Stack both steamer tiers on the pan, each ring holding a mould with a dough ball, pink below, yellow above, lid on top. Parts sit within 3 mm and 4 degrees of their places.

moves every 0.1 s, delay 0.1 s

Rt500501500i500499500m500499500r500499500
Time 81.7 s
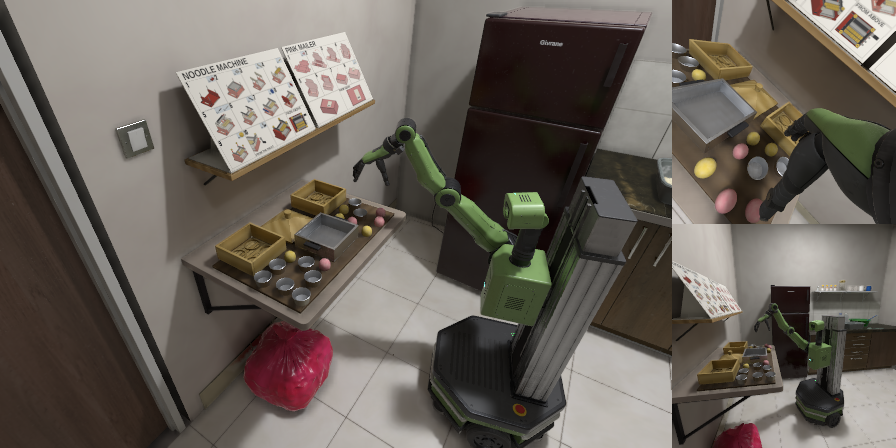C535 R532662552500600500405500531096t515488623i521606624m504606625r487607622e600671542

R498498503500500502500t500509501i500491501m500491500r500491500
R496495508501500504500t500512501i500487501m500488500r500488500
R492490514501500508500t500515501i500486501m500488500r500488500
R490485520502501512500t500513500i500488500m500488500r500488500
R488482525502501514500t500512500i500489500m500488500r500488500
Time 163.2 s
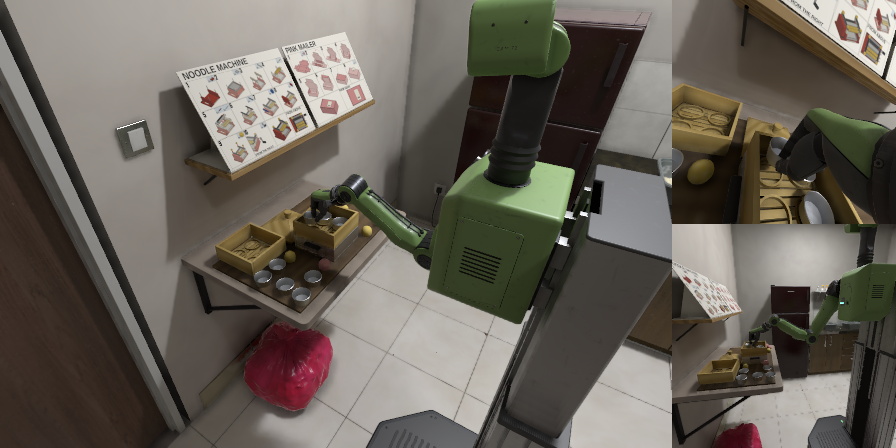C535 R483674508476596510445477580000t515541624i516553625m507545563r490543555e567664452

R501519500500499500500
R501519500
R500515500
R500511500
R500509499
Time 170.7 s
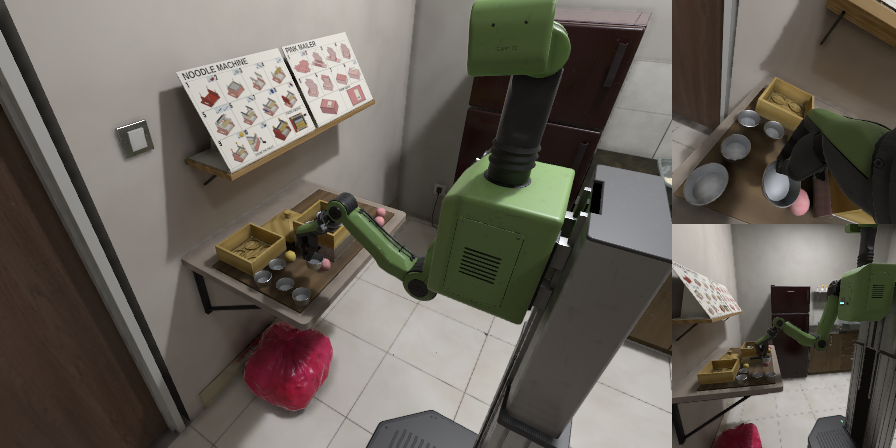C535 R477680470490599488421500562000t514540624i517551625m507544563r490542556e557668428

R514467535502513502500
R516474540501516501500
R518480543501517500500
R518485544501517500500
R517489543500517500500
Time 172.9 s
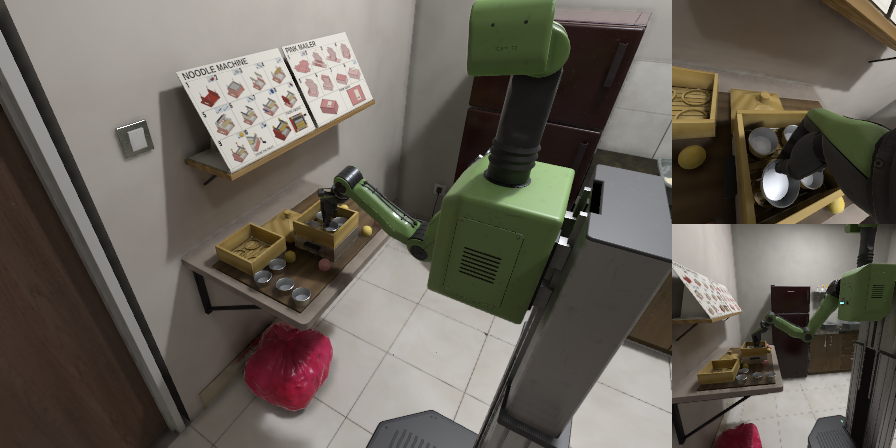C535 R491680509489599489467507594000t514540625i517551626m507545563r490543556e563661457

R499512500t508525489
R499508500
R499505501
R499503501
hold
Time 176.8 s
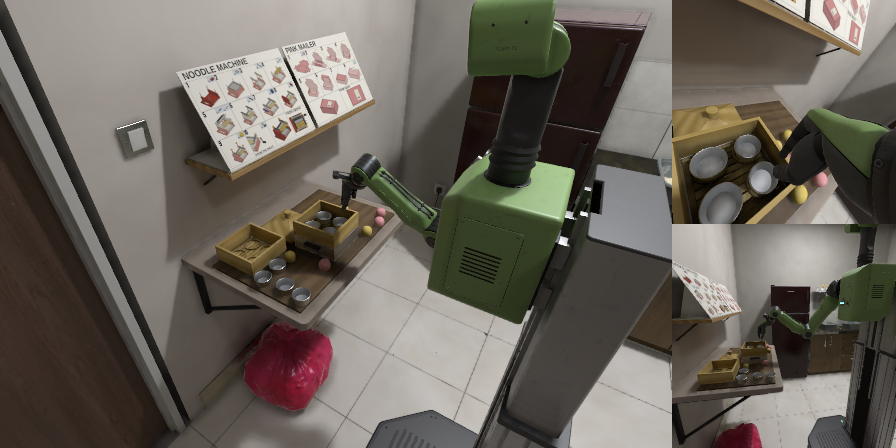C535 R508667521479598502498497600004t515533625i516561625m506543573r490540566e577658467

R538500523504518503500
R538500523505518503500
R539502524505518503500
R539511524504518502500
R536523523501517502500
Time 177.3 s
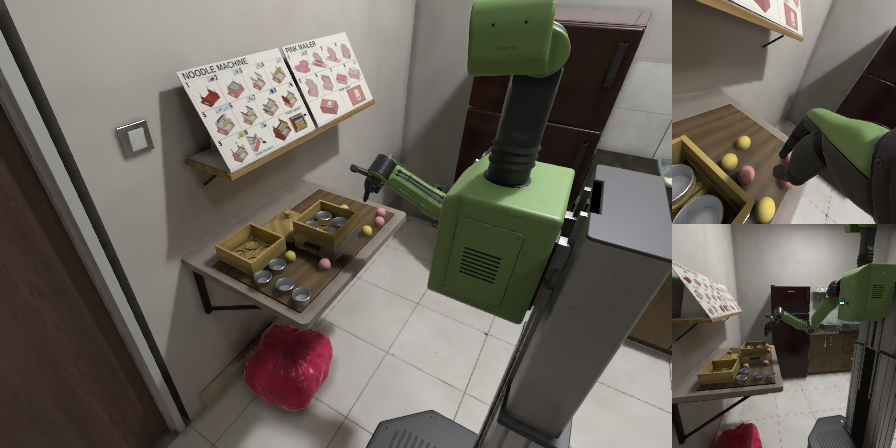C535 R529668534476596518532490594004t515533625i516561625m507544574r490540566e595652474

R527535517498514501500
R516543510495510501500
R507538505495506501500
R502527501496503500500
R501514500
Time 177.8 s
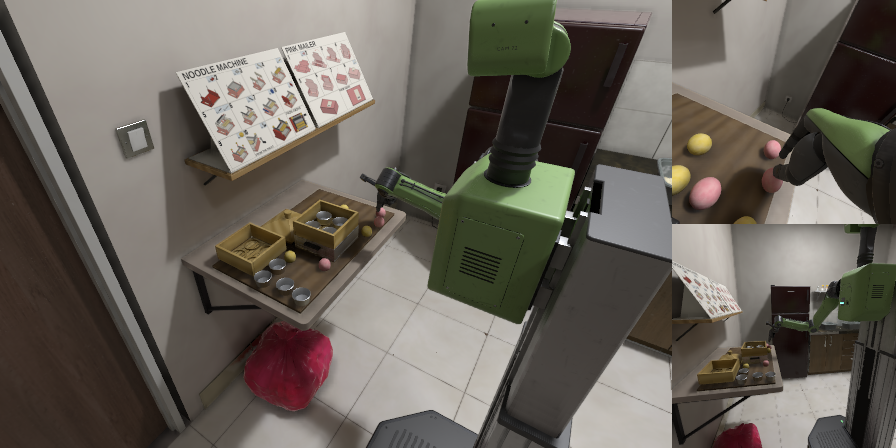C535 R541686542478596519553496585004t515533625i516561625m507544574r490540566e601652472

R500504500499500500500
R500500500
hold
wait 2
Rt500492500i499508500
R500501500t500486500i499514500
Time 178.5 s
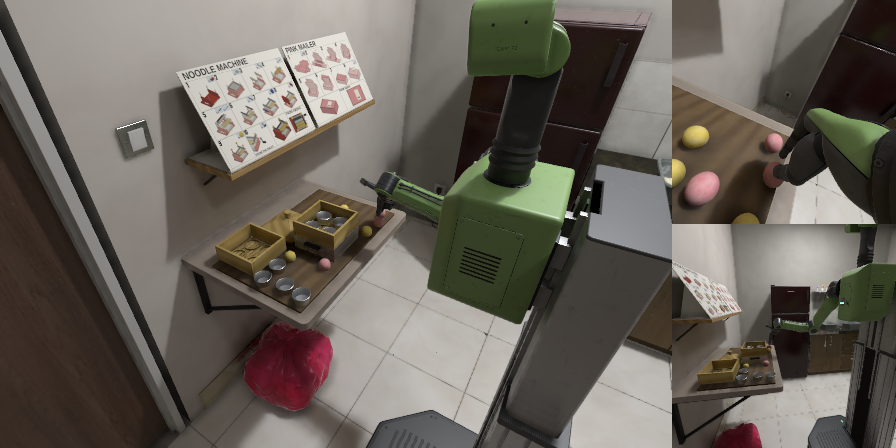C535 R541689542478596517553498584004t515533625i516561625m507544574r490540566e600653471

R500508499t500487500
R500514499499499501500
R500516499
R500514500499500501500
R500508500
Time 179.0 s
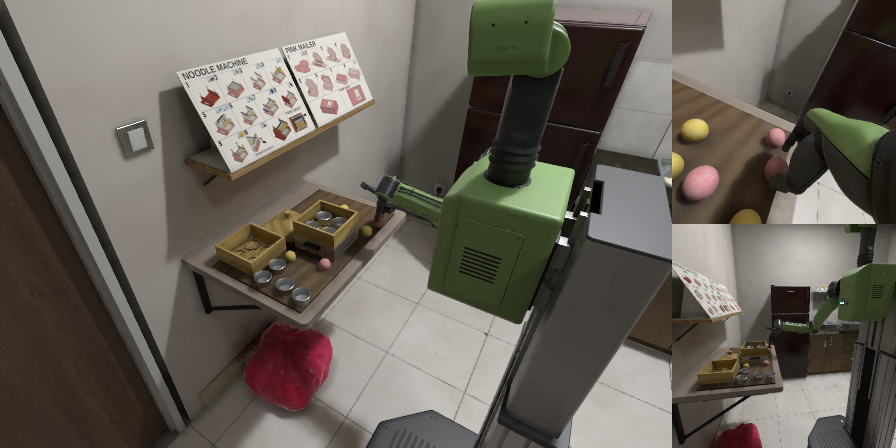C535 R541694542477596515553499585025t515519625i515574625m507544574r490540566e600654470

hold
R500500499500500500500
hold
R500500500
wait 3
Rt500506500i500495500
hold
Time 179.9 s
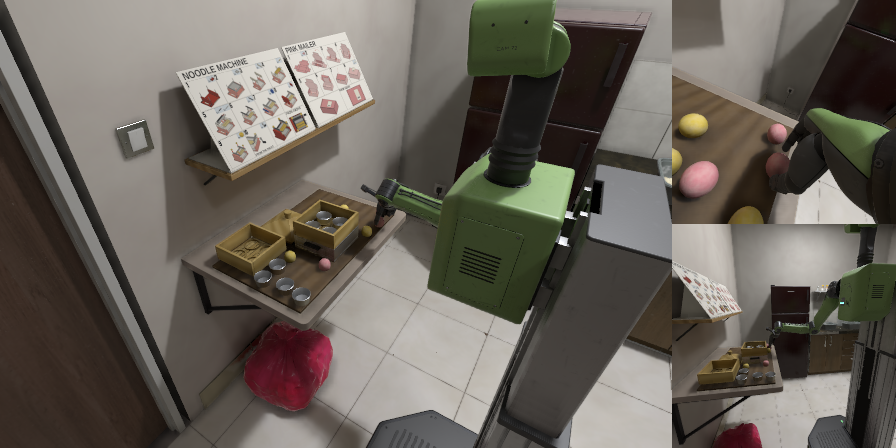C535 R541697542476596515553500585025t515519625i515574625m507544574r490540566e600655469

Rt500506500i500495500
Rt500505500i500495500
Rt500505500i500495500
Rt500501500i500499500
Rt500505499i501495499m500500499r500500499
Rt500505498m500500497r500500497
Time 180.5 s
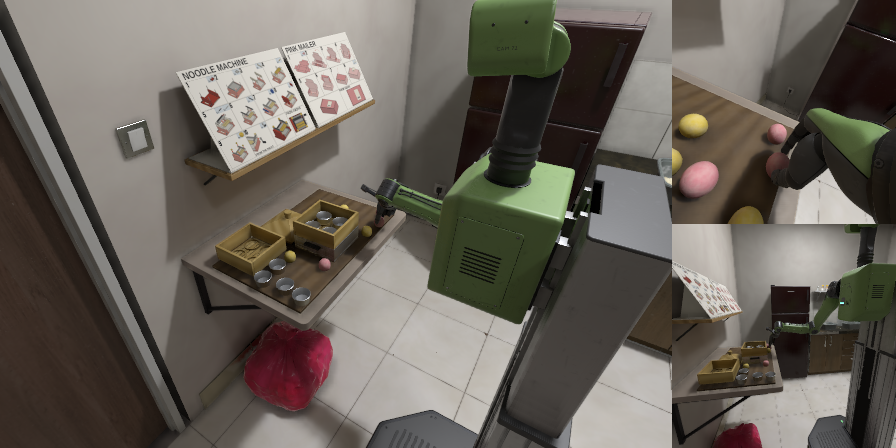C535 R541696542476596515553500585015t515526625i515569626m507544574r490540566e600655469

Rt501507498i501493498
Rm500500497r500500497
Ri500494499m500500497r500500497
Rt500506499m500500497r500501498
Rm500500497r500501498
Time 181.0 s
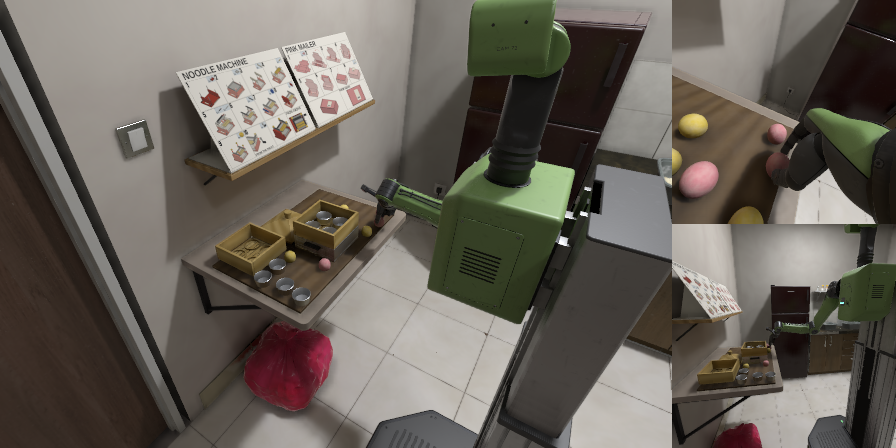C535 R541697542477596515553500585014t515527624i515567625m507544570r490540562e600655469

hold
hold
R499490500501500499500
R499479499503499499500
R499465499505498499500
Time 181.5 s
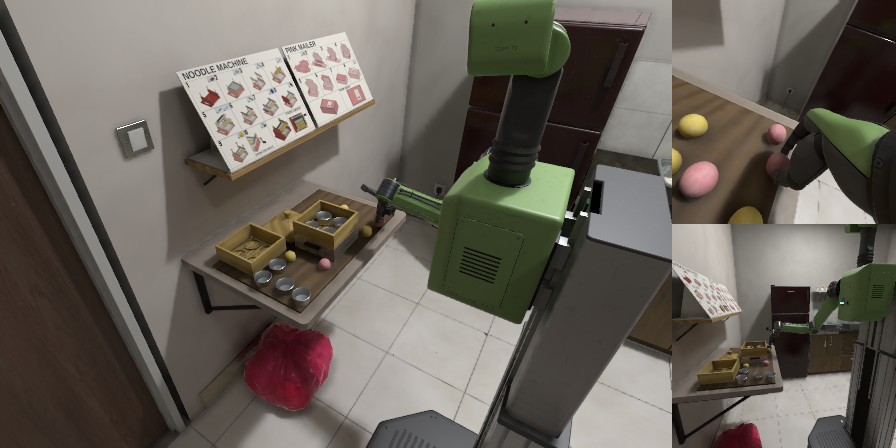C535 R541695542477596515553499585013t515528624i515567625m507544567r490541560e600654470

R500456498507497499500
R496451497508495499500
R490452494508493500500
R477459489505490501500
R466469484501487501500
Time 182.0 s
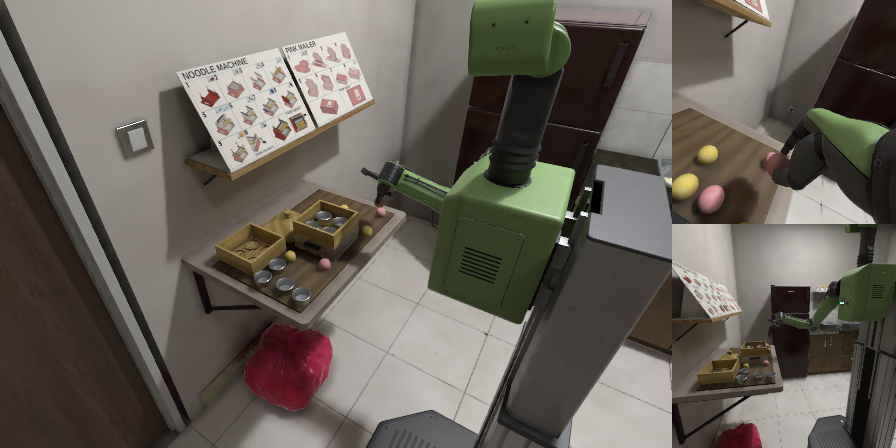C535 R539672540476594526546488588013t515528624i515567625m507544567r490541560e604649475

R458483481498485500500
R454494480496483500500
R452499479496482500500
R452500479496482500500
R453501479497483500500
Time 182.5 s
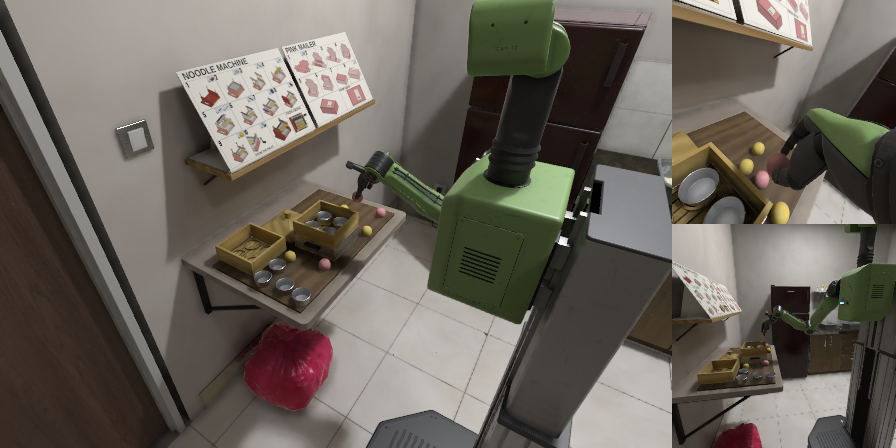C535 R517663530470594515519491598013t515528624i515567625m507544567r490541560e587655472

R454501480498483500500
R454501480498482499500
R454502479499482499500
R457508480499483498500
R462515483498485497500
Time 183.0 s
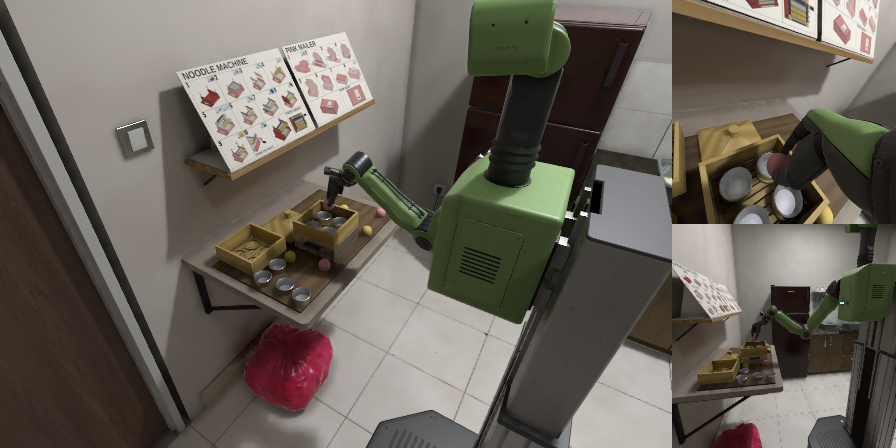C535 R492664519469595500485495599012t515528624i515567625m507544567r490541560e566658464

R474519488498490497500
R487519494498495498500
R495512498
R499504499499500500500
hold
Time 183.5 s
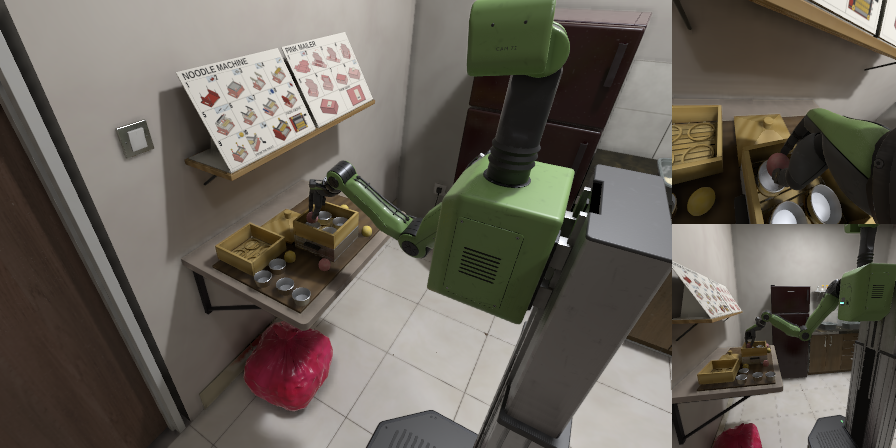C535 R480672513474596493469499595012t515528624i515567625m507544567r490541560e557658458

hold
R500499500
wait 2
R500506501
R500513501
R500515500
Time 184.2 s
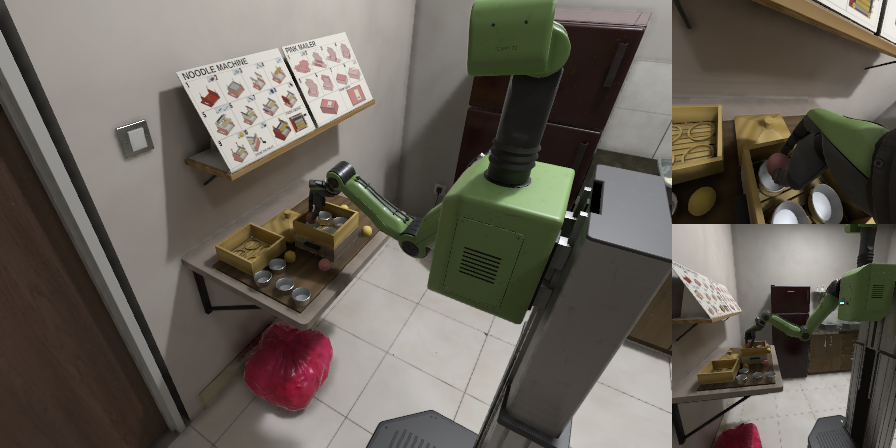C535 R480673513474596492470500595012t515528624i515567625m507544567r490541560e557658458

R500514500
R500512500
R500509499
R500505499
R500501500500500500500
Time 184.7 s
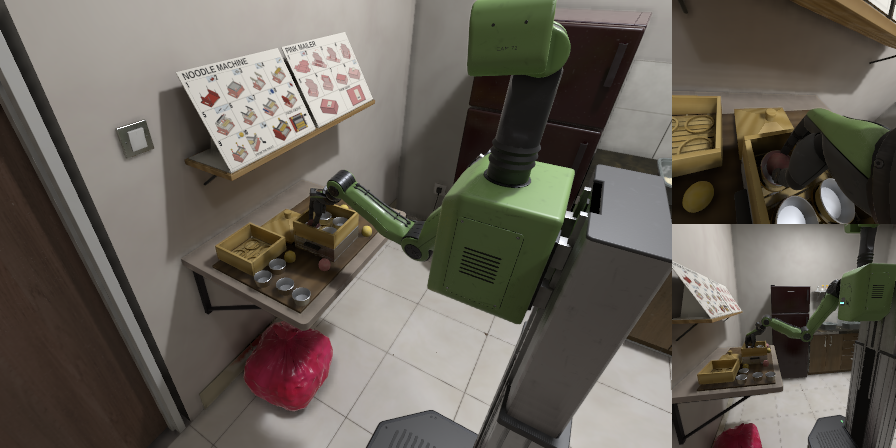C535 R480680513474596492469500595012t515528624i515567625m507544567r490541560e559660457

R500500500
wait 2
R500499500t500502500i500497500
Rt500501500i500499500
R500498500t500499500i500502500
R500497500t500497500i500503500
R500492500t500496500i500504500
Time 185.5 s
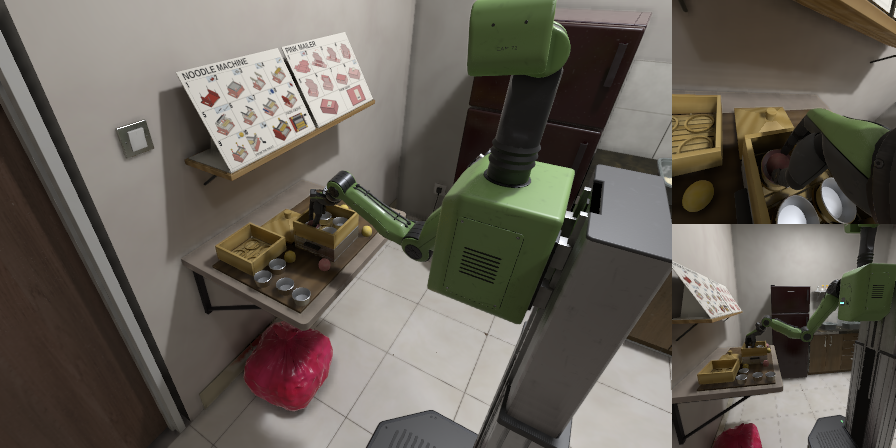C535 R480681513474596492469500595014t515527625i515568626m507544567r490541560e559660457

R500488500t500495500i500504500m500500502r500500502
R503484503501501500500m500499503r500499504
R509482507501503500500m500500505r500499505
R521486516502506499500m499500504
R531491524503509498500m499501503r500500502
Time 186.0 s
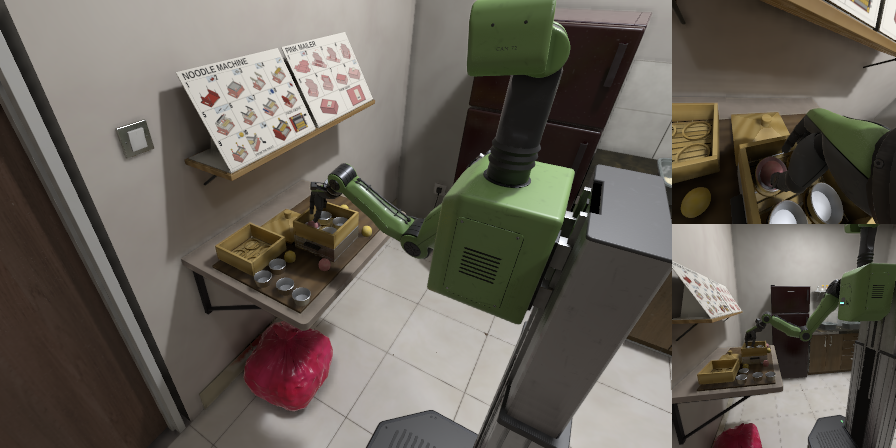C535 R481674515474596493472499596021t515522624i515572626m507543570r490540563e559658459

R537493529504510497500m500500502
R539493531505511497500r500500501
R539495530505511497500m500500501
R538498530504511497500
R535508529502510496500
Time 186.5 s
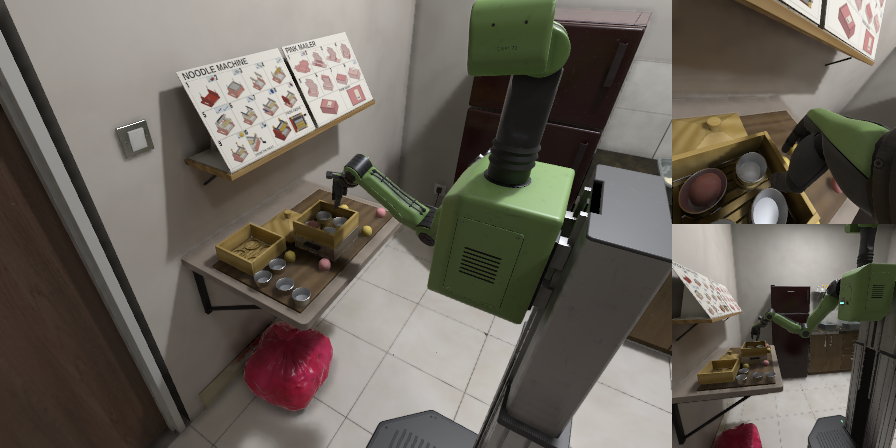C535 R501670530478597505490492599022t515522624i515573626m506543574r490540566e572656469

R531522525500509496500
R521533517497507496500
R511538510495504497500
R504534504495502498500
R501524501496502499500
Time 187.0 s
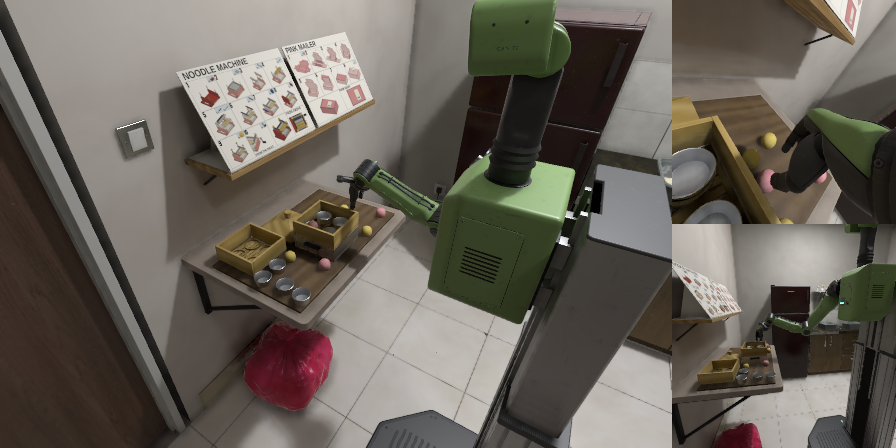C535 R514683542486599505504495600022t515522624i515573626m506543574r490540566e579654472

R501511500
hold
R500500500
hold
hold
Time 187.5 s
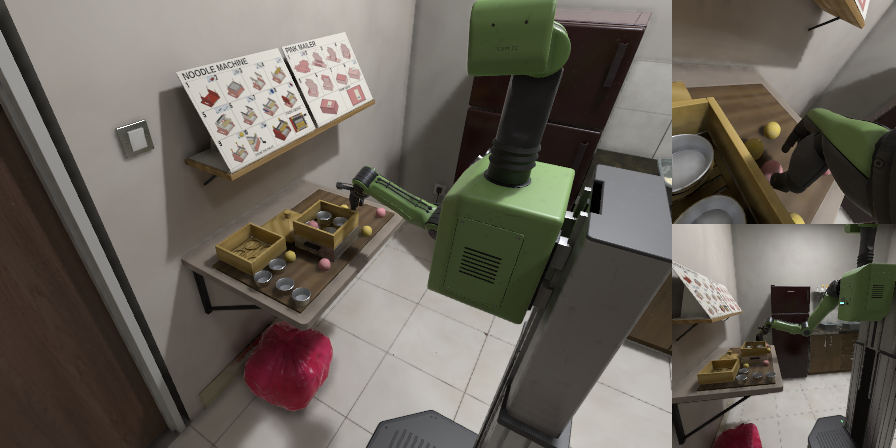C535 R515689542487599502505499600022t515522624i515573626m506543574r490540566e578655471

R500500499
hold
hold
R500507500500499500500t500497500i500502500
R501515500499499500500
R501518499
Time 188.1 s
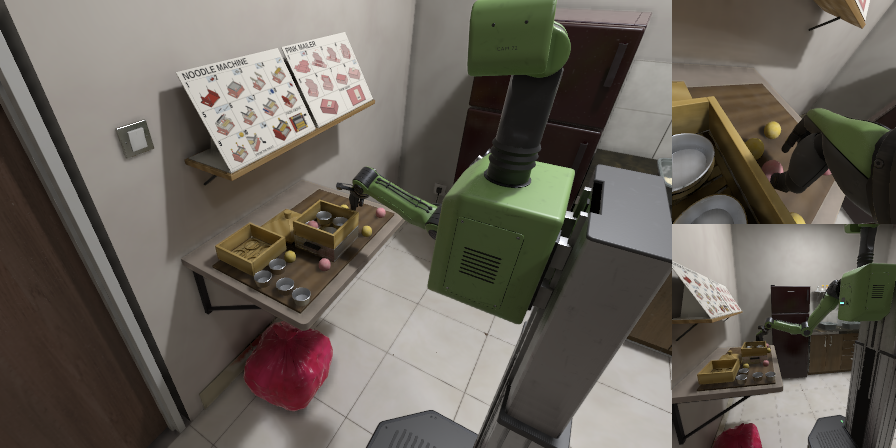C535 R515690542487599502505499600022t515521624i515573626m506543574r490540566e578655471

R500514500
R500508500
R500502500500500500500
hold
hold
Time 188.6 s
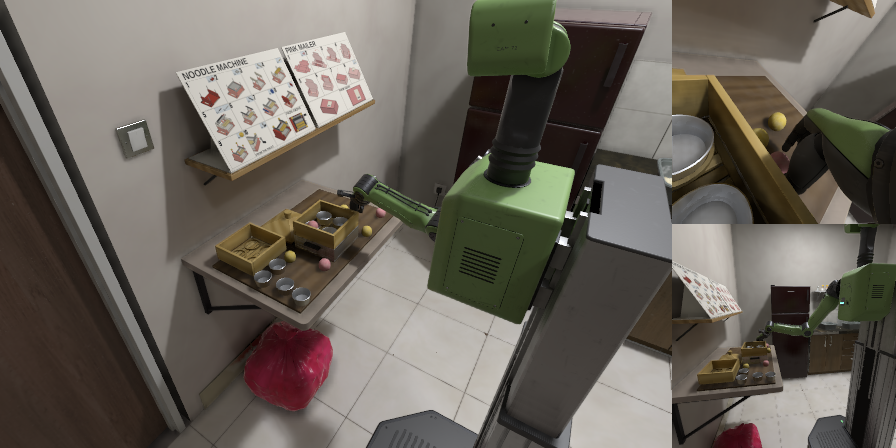C535 R515696542486599501504500600026t514519624i515575626m506543574r490540566e578656469

hold
R500500500t501506500i500493500
hold
Rt500506500i500493500
Rt500505500i500493500
Rt500504500i500493500
Rt500501500i500496499
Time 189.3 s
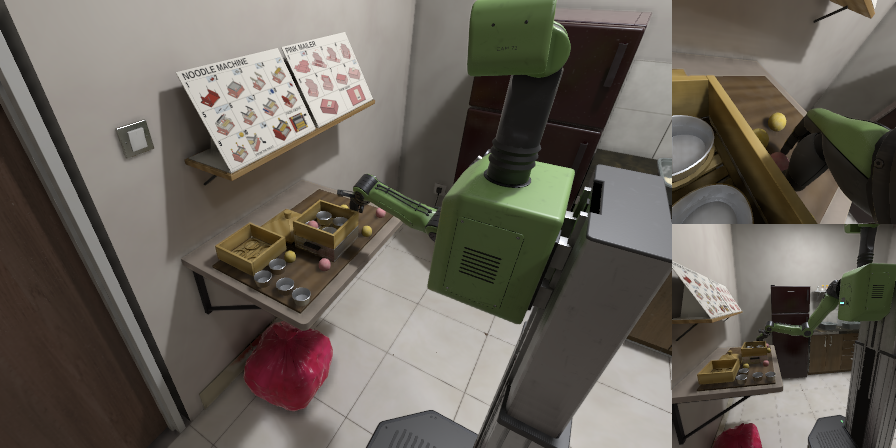C535 R515696542486599501504500600016t515525625i515568626m506543574r490540566e578656469

Rt500505499i501493498m500500498r500500498
Ri501494498m500500497r500500497
Rt501509498i501493498m500500497
Rt501508498m500500497r500500497
hold
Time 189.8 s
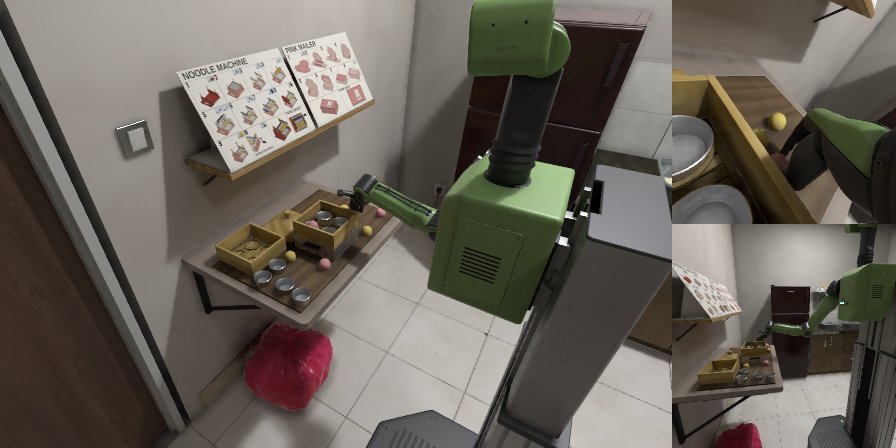C535 R515696542486599501504500600014t515526625i515565626m506544571r490540563e578656469

Rt500506499m500500497r500501498
hold
hold
R500491500501500500500
R500480499502500500500
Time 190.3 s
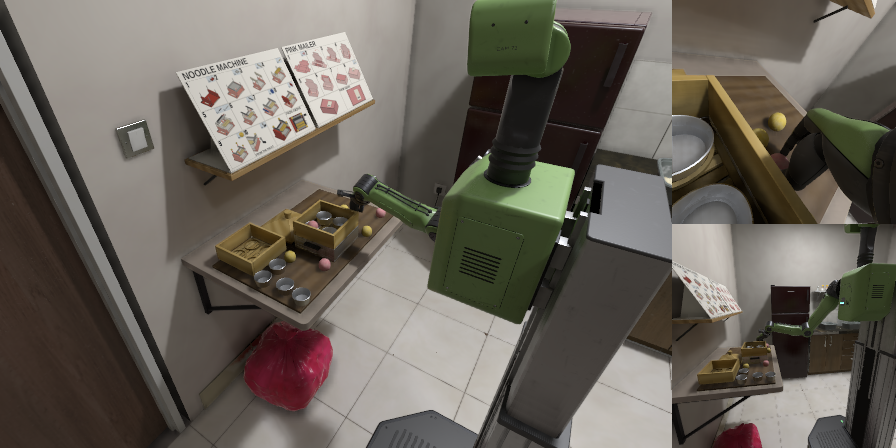C535 R515696542486599501504500600013t515526625i515564625m506544568r490541561e578656469

R500468499504499500500
R499459499506499501500
R498454498507498502500
R494453495507497502500
R484458490504494502500
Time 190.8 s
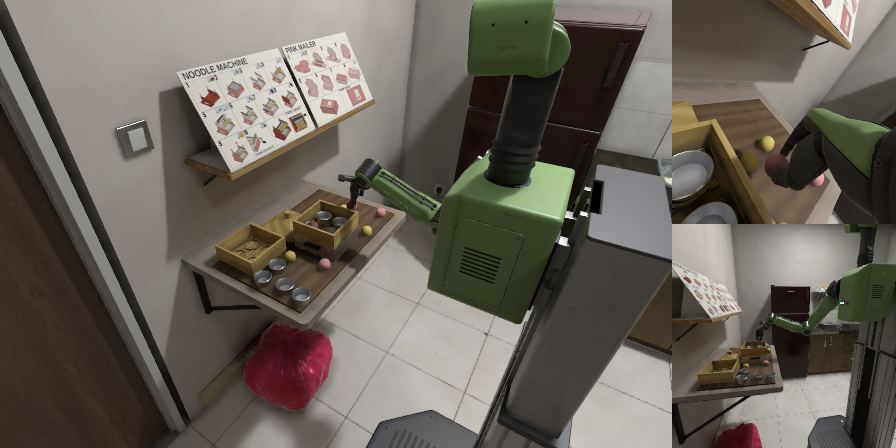C535 R514676541484598510502490599013t515526625i515564625m506544568r490541561e581654472

R473466486502491501500
R463480482498488499500
R458494479496487498500t501507498m500500499r500500499
R459507480494487497500
R465516483494489497500
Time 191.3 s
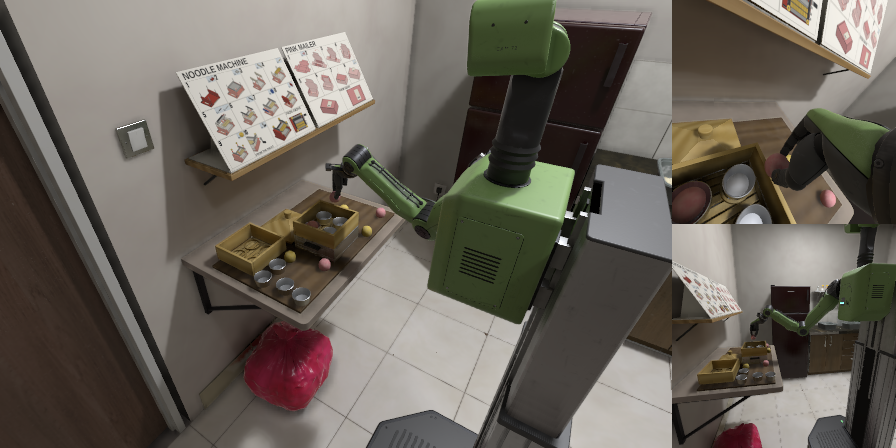C535 R497664532483598505482492598012t515527624i515564625m506544567r490541560e568653471

R477519489495493497500
R489519494496496498500
R496511498
hold
R500500500500500500500
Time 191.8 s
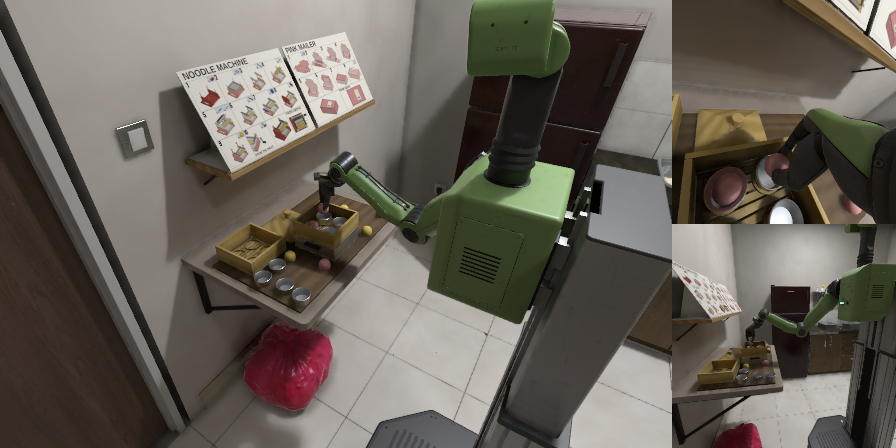C535 R489672528487599497473499596012t515527624i515564625m506544567r490541560e559653467

hold
hold
R500506500501499500500
R500512500501498501500
R500515500
R500514500501499501500
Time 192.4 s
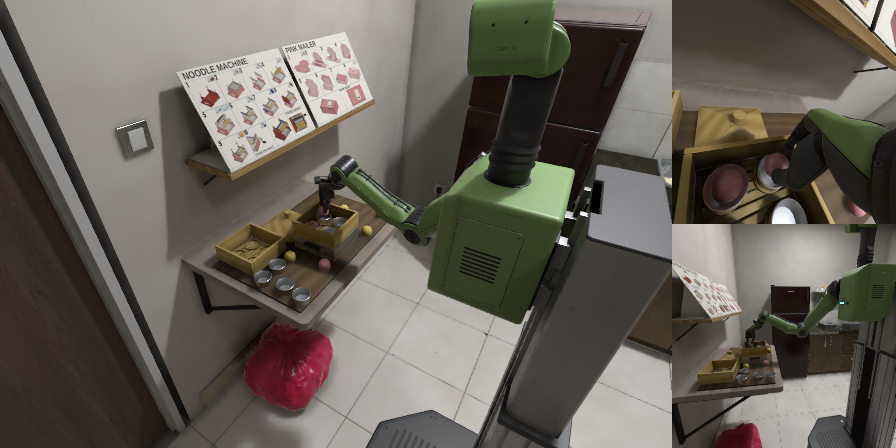C535 R489676528487599498471498596012t515527624i515564625m506544567r490541560e560654466

R500513500
R500510500
R500506500
hold
hold
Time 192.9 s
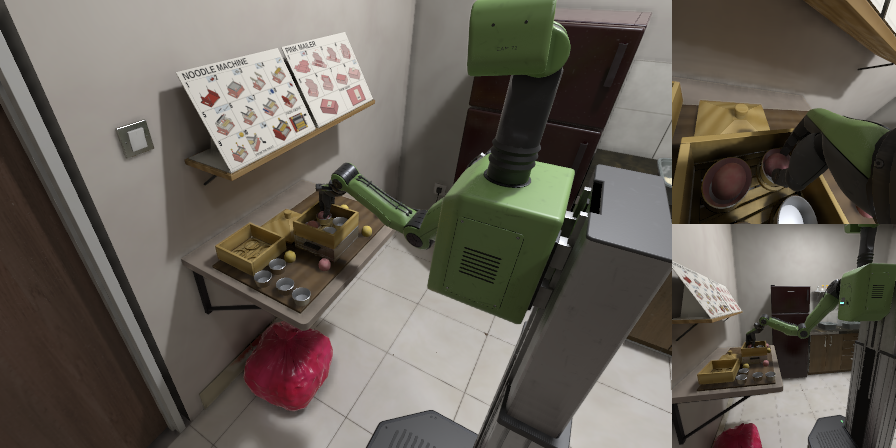C535 R489681528486599498470497595012t515527624i515564625m506544567r490541560e561655465

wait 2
R500499500t500503500i500497500
Rt500499500i500499500
R500498500t500498500i500501500
R500497500t500497500i500503500
R500492500t500497500i500504500
R500485499t500496500i500506500m500500502r500500502
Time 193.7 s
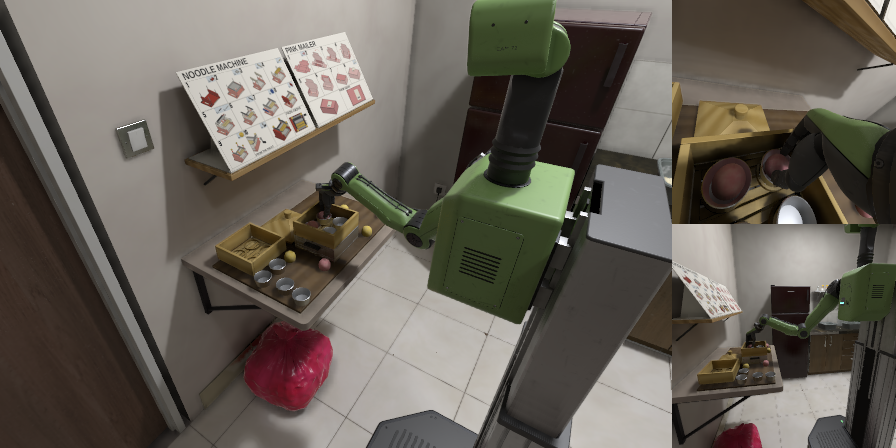C535 R489680528486599498470497595015t515525624i515566626m506544567r490541560e561655465

R500476499501500500500t500497500m500501503r500499504
R504472502502501501500i500503500m500501504r500499505
R517475509502507501500m500500505
R532484516501513501500m500499504r500500502
R541497521500517501500
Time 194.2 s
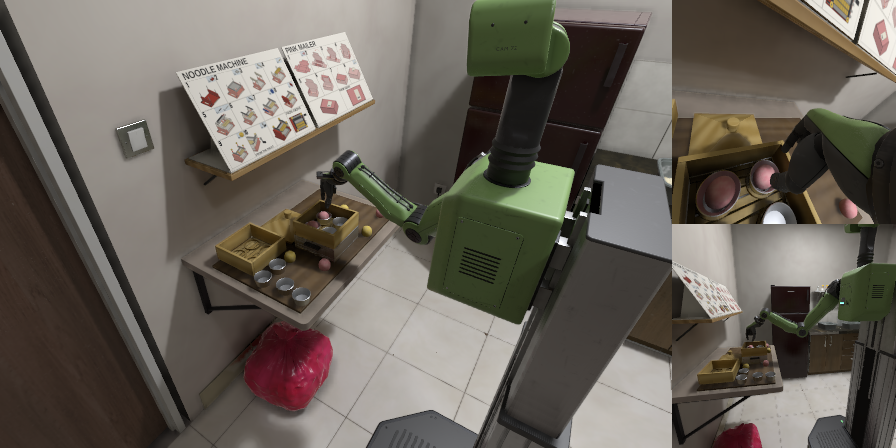C535 R492669530485599502475495597022t515521624i515572626m506544571r490540565e562653468

R543507523499518500500r500500501
R543512523499519499500m500500501
R542513523499519499500
R542513522500518499500
R543512522500518499500
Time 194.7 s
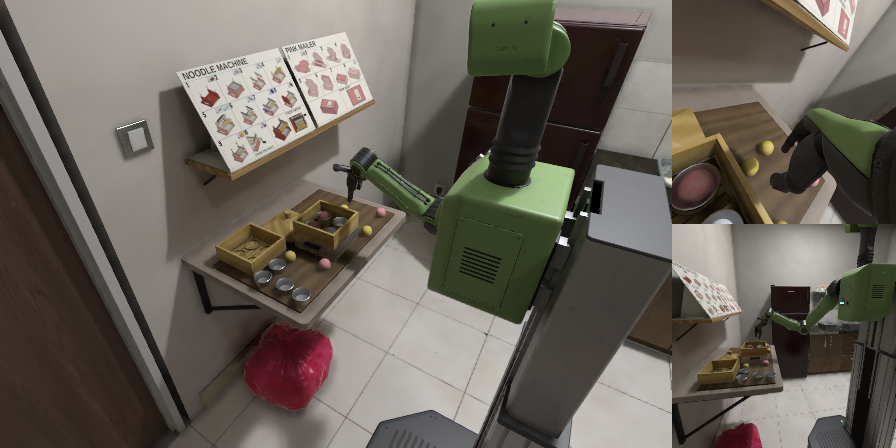C535 R514672542486599506509496599022t515521624i515572626m506543574r490540566e577651475

R543513522500519500500
R542515522501519500500
R540520521500518500500
R535524518499516500500
R524525512498511500500
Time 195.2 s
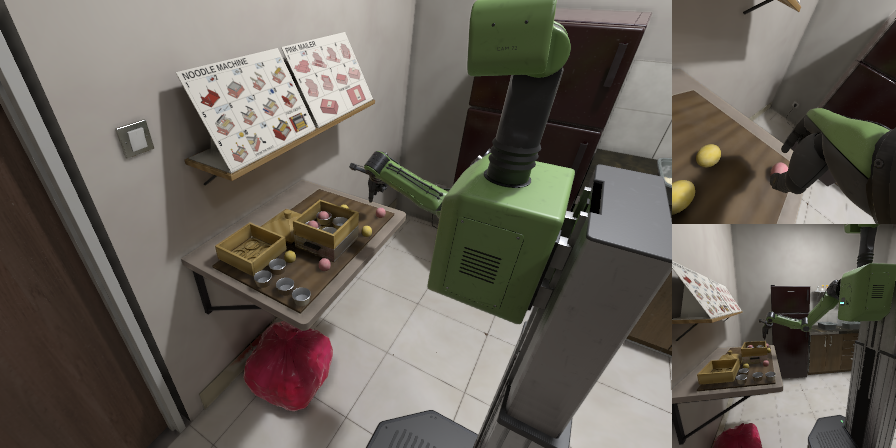C535 R537680554489599510543495590022t515521624i515572626m506543574r490540566e588648479

R513521506498506500500
R505512502498503500500
R501503500
hold
hold
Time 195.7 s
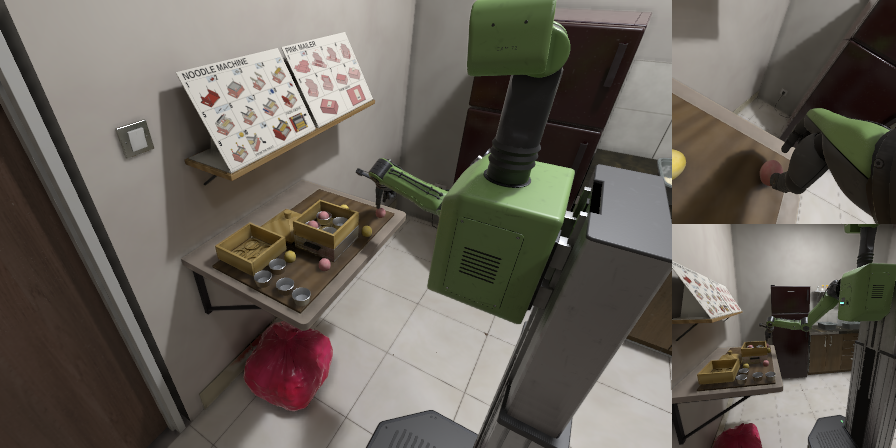C535 R543689558490599508553498585022t515521624i515572626m506543574r490540566e588648479

hold
hold
R500508500500500501500t500498500i500503500
R501515500
R501517500499499501500t500498500
R500514500
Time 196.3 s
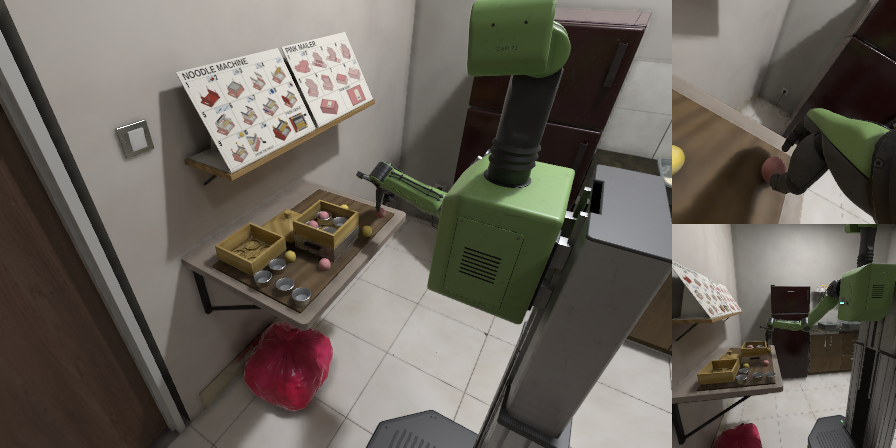C535 R544693558489599508553499585025t515520624i515575626m506543574r490540566e588648478

R499509499
hold
hold
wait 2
Rt500505500i500494499
hold
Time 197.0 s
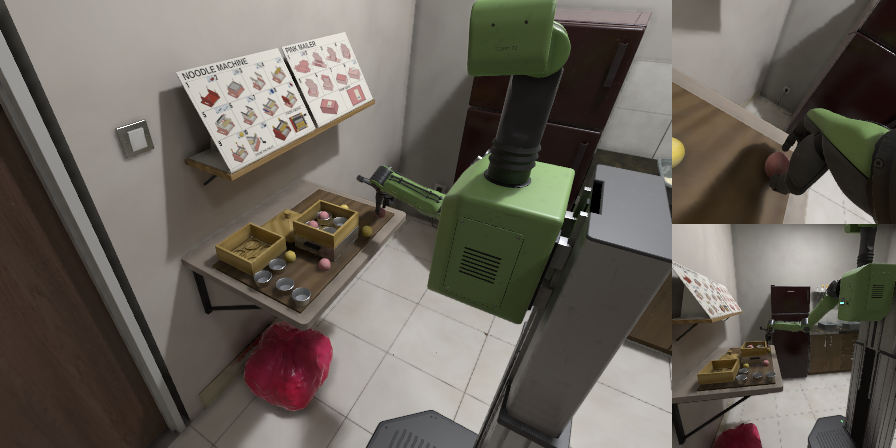C535 R544696557488599507552500585025t515519624i515575626m506543574r490540566e587649478

Rt500505500i500495500
Rt500504500i500496500
Rt500503500i500496500
R500500500t500504500i500495500
Rt500501500i500498500
Rt500504499i500496499m500500497r500500498
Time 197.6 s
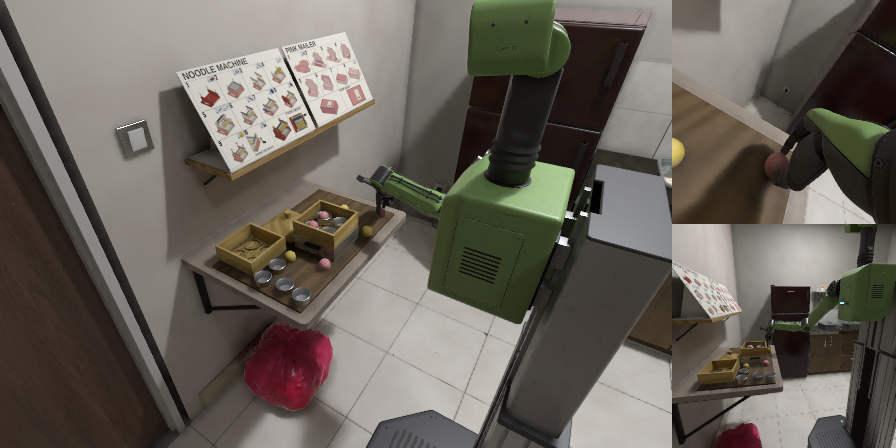C535 R544696557488599507552500585015t515525625i515568626m506543574r490540566e587649478

Rr500500497
Rt500506499i500494499m500500497
Rm500500497r500500497
Rm500500497r500500497
Ri501495499m500500497r500501498
Rr500501498
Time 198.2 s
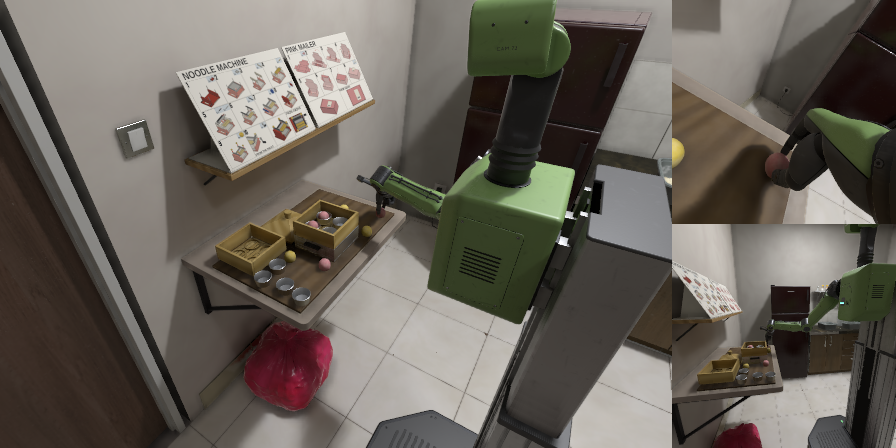C535 R544696557488599507552500585013t515527624i515566626m507543569r490541561e587649478

hold
R500495500501500500500
R500486500502500500500
R500479500502500499500
R500477499503499499500
R499482499
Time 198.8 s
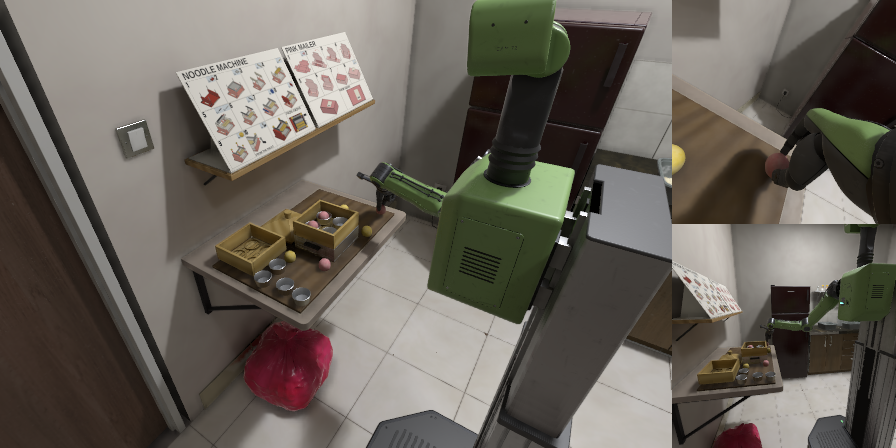C535 R544691558489599509552498585013t515527624i515566625m507543568r490541560e589648478

R500492499
R500498500500500500500
hold
hold
hold
R499499500 B500500505
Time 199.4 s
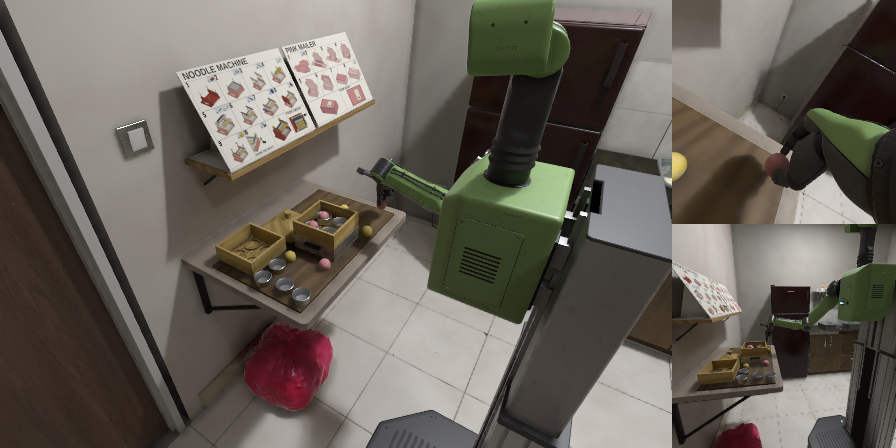C535 R544687557490599511552496586013t515527624i515566625m507543568r490541560e590648479

B500500519
R498500499 B500500536
Rt501506499i500495499 B500500546
B500500542
B500500527
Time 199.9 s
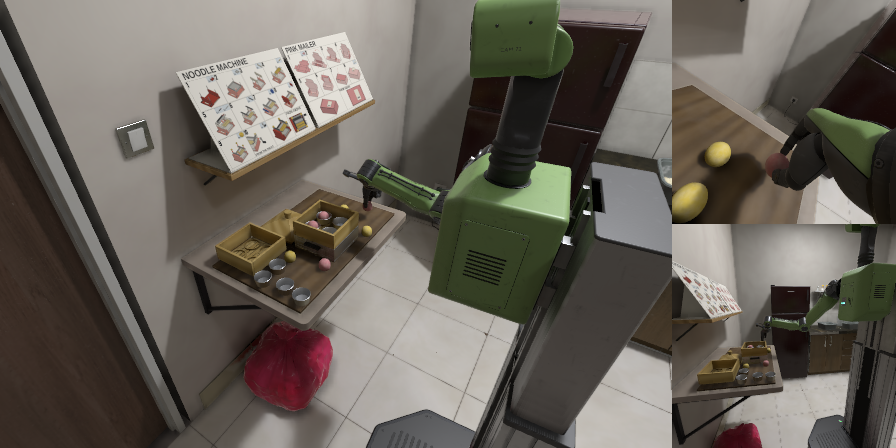C535 R527687554488599510543496590013t515527624i515566625m507543568r490541560e580648480

hold
R502500501
hold
hold
hold
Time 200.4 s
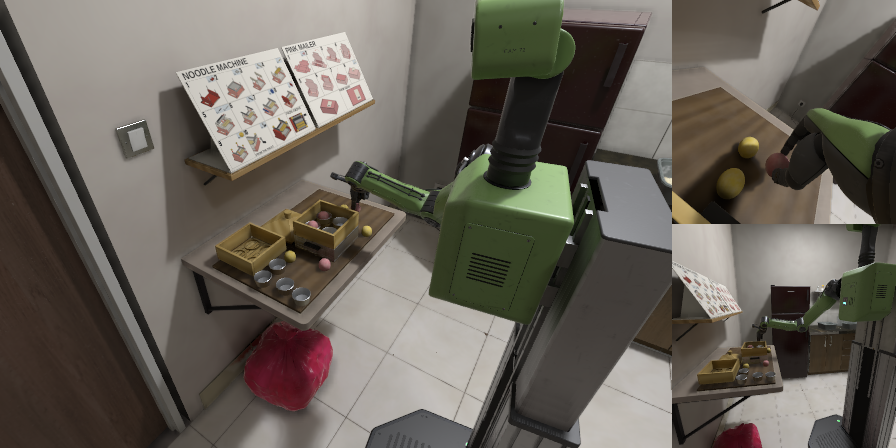C535 R518687551488599510539496592012t515528624i515566625m507543568r490541560e575648480

hold
hold
R500490500502499500500
R500479499504499500500
R500465498506498500500
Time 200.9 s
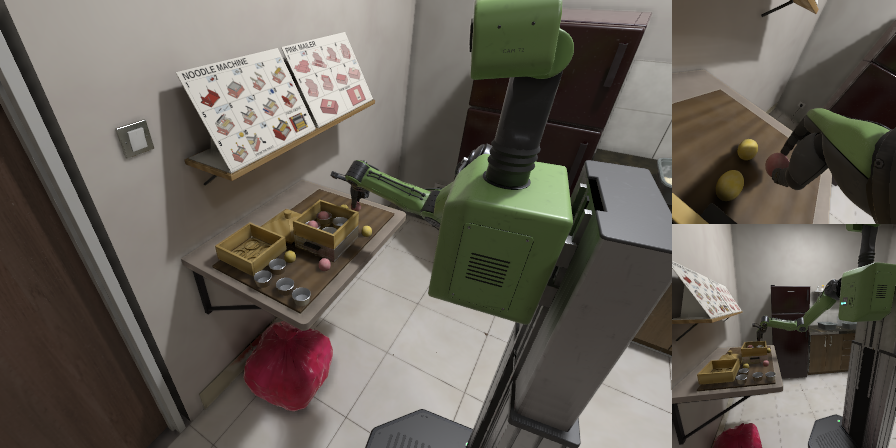C535 R518684551488599511538494592012t515528624i515566625m507543568r490541560e576647480

R499456497507497500500
R495453489507495500500
R491458480506493500500
R484473468502490499500
R478489459497487498500
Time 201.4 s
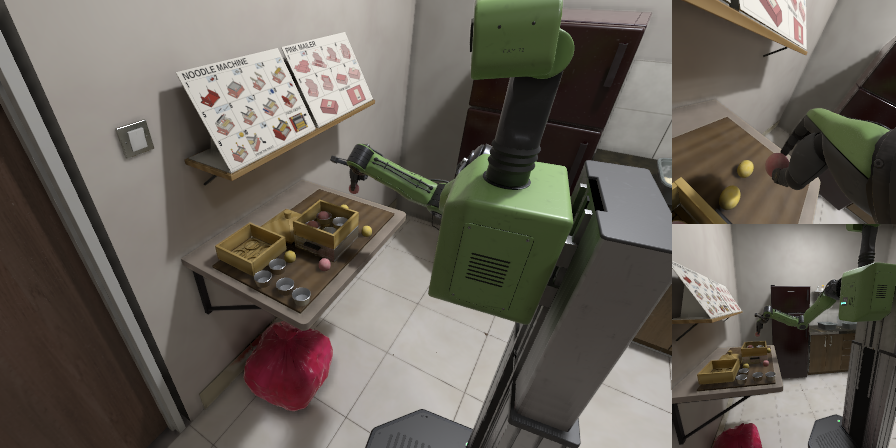C535 R516662545486597522530483594012t515528624i515566625m507543568r490541560e580644483

R476502456494486498500
R475509455493486498500
R476512455492486499500
R476512455492487499500
R476513457492487499500
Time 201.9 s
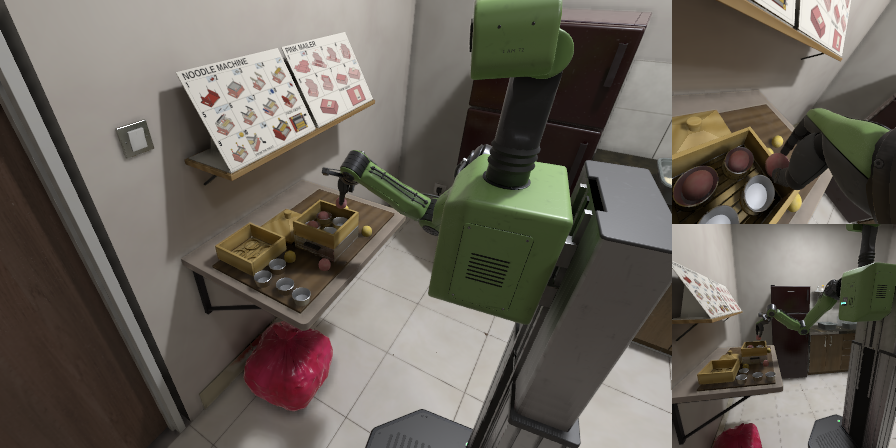C535 R503664521486599507504493600012t515528624i515566625m507543568r490541560e574652475

R478515461492488499500
R483516471493492499500
R489514482495495499500
R495509491497498499500
hold
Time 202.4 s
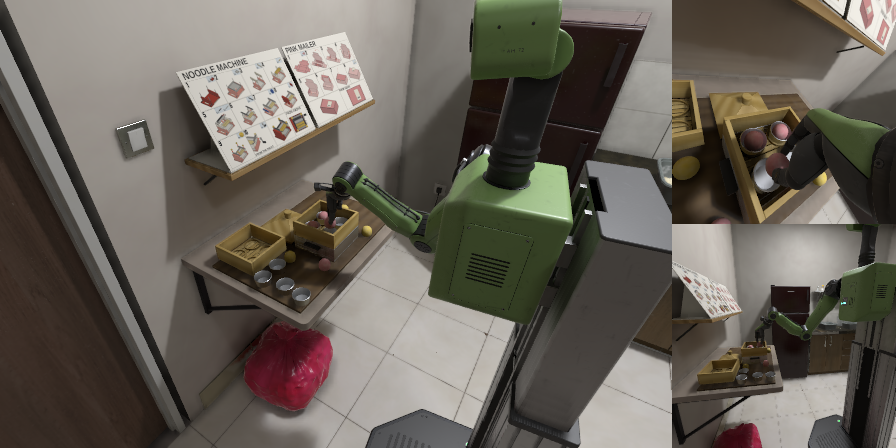C535 R495672505488599493488505599012t515528624i515566625m507543568r490541560e566659464

Rt500504499i501494499
hold
hold
R499505500501498501500
R498510499501496501500
